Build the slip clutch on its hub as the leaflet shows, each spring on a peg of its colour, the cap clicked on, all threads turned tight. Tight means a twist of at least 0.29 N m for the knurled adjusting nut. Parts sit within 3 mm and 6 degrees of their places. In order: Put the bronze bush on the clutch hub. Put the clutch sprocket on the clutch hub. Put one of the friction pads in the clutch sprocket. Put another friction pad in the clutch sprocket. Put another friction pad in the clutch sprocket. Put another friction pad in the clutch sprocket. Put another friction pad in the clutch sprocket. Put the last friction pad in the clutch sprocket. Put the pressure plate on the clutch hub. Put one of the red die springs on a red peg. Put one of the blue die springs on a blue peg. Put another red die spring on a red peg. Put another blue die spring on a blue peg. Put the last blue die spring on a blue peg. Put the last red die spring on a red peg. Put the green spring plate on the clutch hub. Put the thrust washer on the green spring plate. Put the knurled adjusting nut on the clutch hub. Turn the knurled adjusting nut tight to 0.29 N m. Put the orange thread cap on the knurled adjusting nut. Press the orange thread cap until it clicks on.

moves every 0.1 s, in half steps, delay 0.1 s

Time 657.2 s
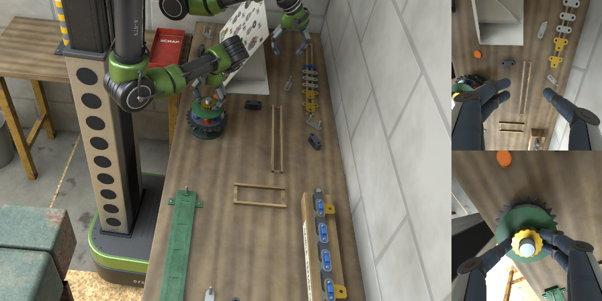C546 R500737534501600500588499452039t500471645i512527646m488527646e448677473 L564700565500600500600500495052t500535645i512466646m488466646e470678590

R498498499500614500500
R498498499503622500500
R498498499503624500500
R498498499503612500500
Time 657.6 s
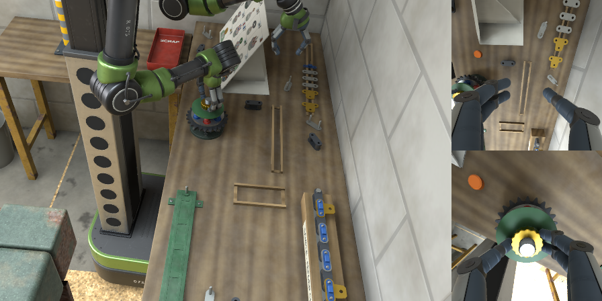C546 R500737534500600499542499409039t500471645i512527646m488527646e440675466 L564700565500600500600500495052t500535645i512466646m488466646e470678590

R498496499503590500500
R498496499503568500500
R498496499501554498500
R498496499501548498500
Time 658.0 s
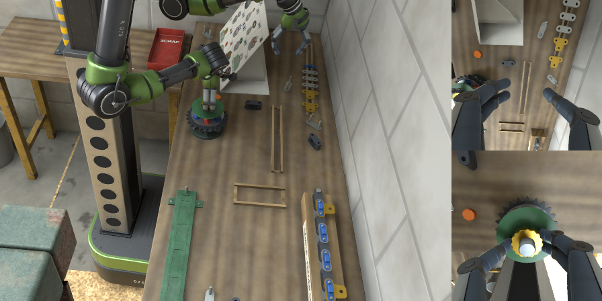C546 R501737534500600500499500400039t500471645i512527646m488527646e435673461 L564700565500600500600500495052t500535645i512466646m488466646e470678590

R498496499501546498500
R498496499501546498500
R498498499501548498500
R498498499501548498500
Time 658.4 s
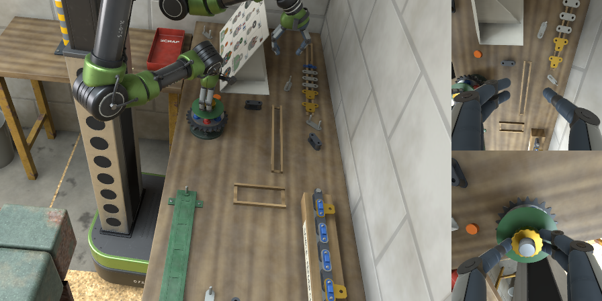C546 R501737534500600499474500404039t500471645i512527646m488527646e435672457 L564700565500600500600500495052t500535645i512466646m488466646e470678590

R498496499501548498500
R498496499501540498500
hold
hold
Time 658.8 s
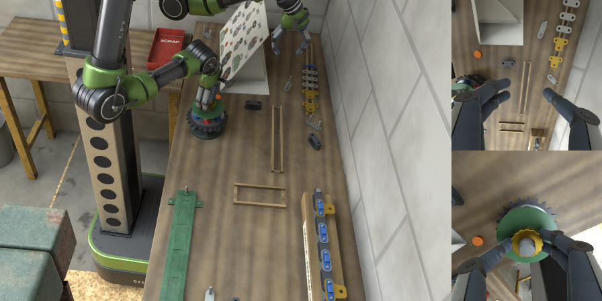C546 R501737534500600500453500412039t500471645i512527646m488527646e435671455 L564700565500600500600500495052t500535645i512466646m488466646e470678590

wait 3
Rt500514496i500489497m500489497
Rt500501500i500499500m500499500
Rt500499500i500501500m500501500
Rt500498500i500503500m500503500
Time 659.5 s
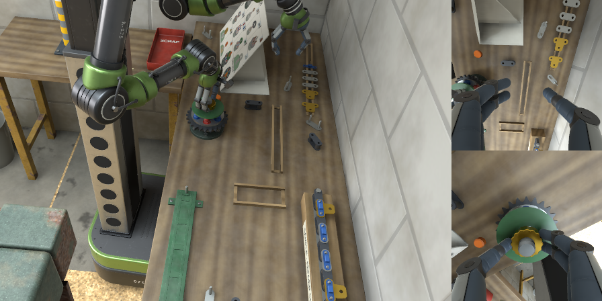C546 R501737534501600500452500412042t500469645i512528646m488529646e435671454 L564700565500600500600500495052t500535645i512466646m488466646e470678590

Rt500497500i500504500m500504500
hold
hold
Ri500502500m500502500
R497500500500482500500t500499500i500502500
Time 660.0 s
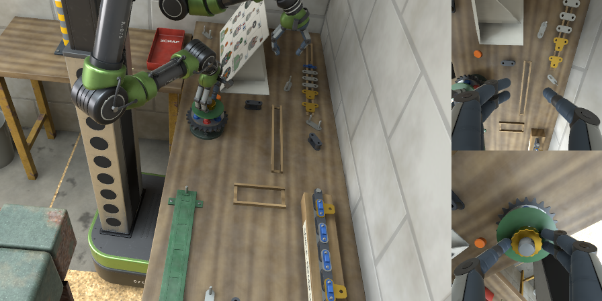C546 R501737534501600500451500413049t500466645i512532646m488533646e435671454 L564700564500600500600500495052t500535645i512466646m488466646e470678590

R498500499499450502500i500502500
R498500499499418502500
R499500502500390500500
R498500503502370501500
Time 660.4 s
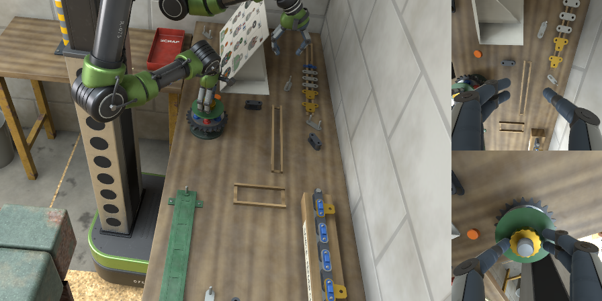C546 R500737534500600499485499401051t500465645i512533646m488533646e435672459 L564700564500600500600500495052t500535645i512466646m488466646e470678590

R499498504503356500500
R500496503502352501500
R500498503502350501500
R502498501499354502500
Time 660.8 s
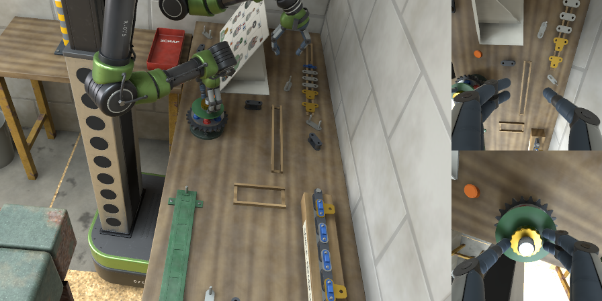C546 R500737534501600500561499421051t500465645i512533646m488533646e442675468 L564700565500600500600500495052t500535645i512466646m488466646e470678590

R500498500499388502500
R499498502499432502500
R497498500
hold
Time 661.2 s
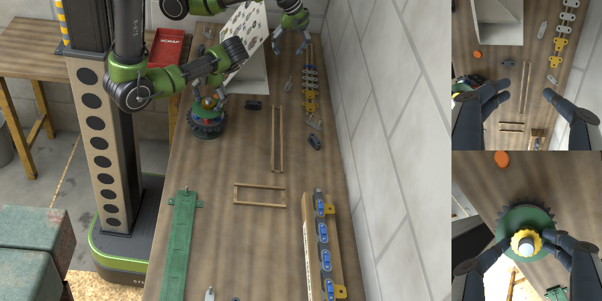C546 R501737534500600500591500460051t500465645i512533646m488533646e449677473 L564701565500600500600500495052t500535645i512466646m488466646e470678590

hold
hold
Rt500506500i500494500m500494500
Rt500503500i500499500m500499500
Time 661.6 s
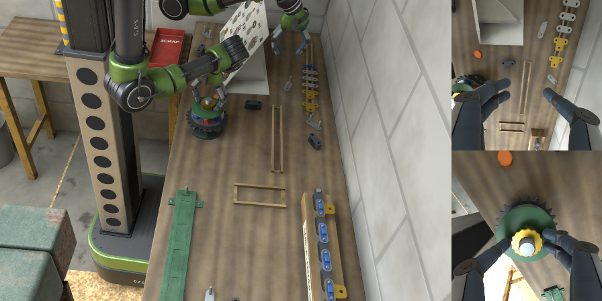C546 R501737534500600500592500460049t500466645i512532646m488533646e449677473 L564700565500600500600500495052t500535645i512466646m488466646e470678590

Rt500509498i500493499m500493499
Rt500519495i500486497m500486497
Rt500527490i500479494m500479494
Ri500482495
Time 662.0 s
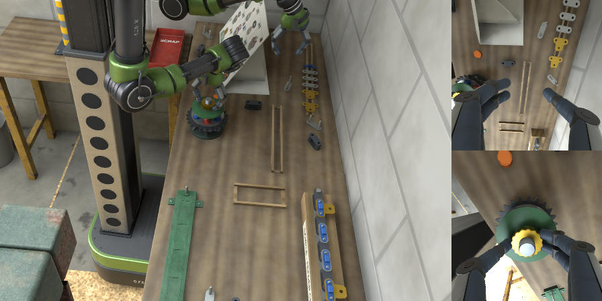C546 R500737534500600500592500460039t500471644i512527646m488528646e449677473 L564700565500600500600500495052t500535645i512466646m488466646e470678590

R498498499500506500500t500527490i500480494m500479494
R498498499500520500500
R500498497500534500500
R500498497500544500500
R498498499500546500500
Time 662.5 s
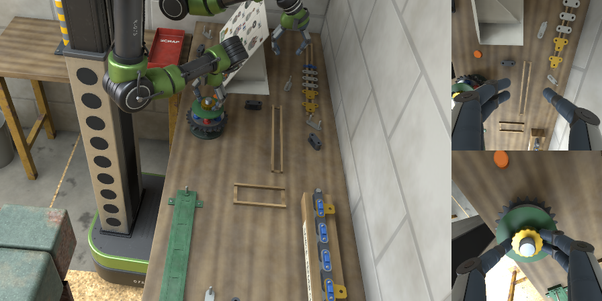C546 R500737534500600500587499451039t500471644i512527646m488528646e447677472 L564700565500600500600500495052t500535645i512466646m488466646e470678590

R498498499502538501500
R498500499500500500500
hold
hold
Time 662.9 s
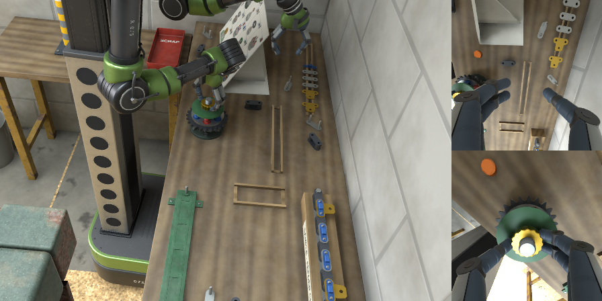C546 R500737534500600500578500438039t500471644i512527646m488528646e446676471 L564700565500600500600500495052t500535645i512466646m488466646e470678590

hold
hold
R498500499500502500500
R498498499500514500500
R498498499500526500500
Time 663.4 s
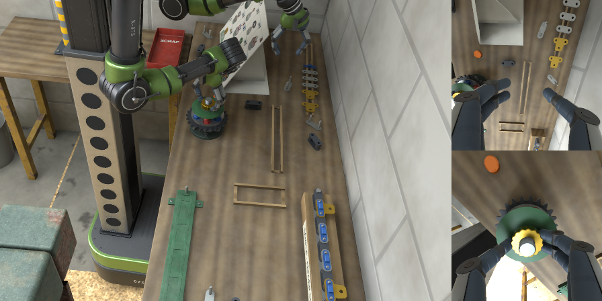C546 R500737534501600499581499442039t500471644i512527646m488528646e446676471 L564700565500600500600500495052t500535645i512466646m488466646e470678590

R498498499500526500500
hold
hold
hold
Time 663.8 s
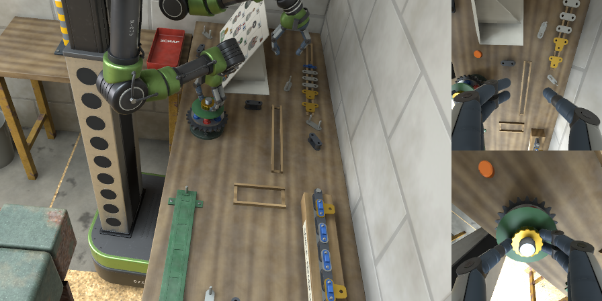C546 R500737534501600499575499433039t500471644i512527646m488528646e445676470 L564700565500600500600500495052t500535645i512466646m488466646e470678590

hold
Rt500514497i500490498m500489498
Rt500499500i500499500m500499500
Rt500499500i500501500m500501500
Rt500498500i500503500m500502500
Rt500497500i500504500m500504500
R497500500
